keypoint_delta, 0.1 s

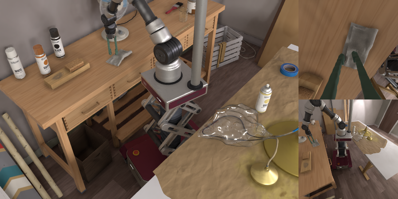R -284 1200 1723, -1 100 1, 100 1 -7, 25. Camera 2111, -2 69 72, 100 3 0

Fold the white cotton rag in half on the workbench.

R481507482503499512498499487
